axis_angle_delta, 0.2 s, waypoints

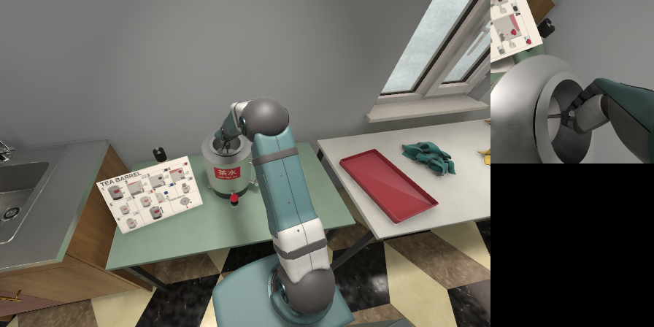R 722 6 318, 14 -30 -94, 91 41 1, 3, tips 15 34 124, 16 60 125, 7 45 62. Base. Camera 15 148 990, 63 -21 -75, -32 -95 0

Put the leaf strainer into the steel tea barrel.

position: 0.0 0.0 -1.1; rotation: -0.11 -0.99 0.09 0.1; gripper: 0.0; thumb: 0.5 3.6 -1.9; index: 0.8 -3.5 -2.0; middle: 0.0 -0.1 0.1
base: 0.0 0.0 0.0
